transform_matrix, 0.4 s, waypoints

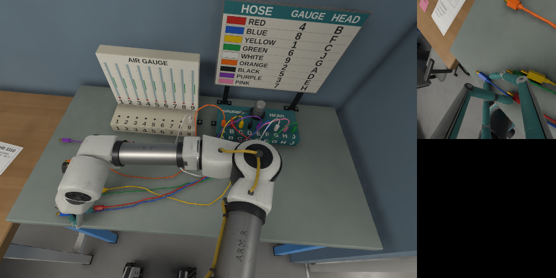R 360 200 15, -7 51 -86, 11 -85 -51, 42, tips 0 53 154, 13 7 199, -13 7 199. Base. Camera 236 -191 692, 54 -1 -84, 7 -100 6
matrix: 0.992 0.112 -0.066 0.360 0.130 -0.851 0.509 0.200 0.001 -0.513 -0.858 0.015; gripper: 0.042; thumb: 0.000 0.053 0.154; index: 0.013 0.007 0.199; middle: -0.013 0.007 0.199
base: 0.000 0.000 0.000

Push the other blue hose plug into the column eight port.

matrix: 0.992 0.111 -0.067 0.360 0.130 -0.852 0.508 0.200 -0.001 -0.512 -0.859 0.012; gripper: 0.035; thumb: 0.000 0.054 0.154; index: 0.001 0.003 0.198; middle: -0.001 0.004 0.197
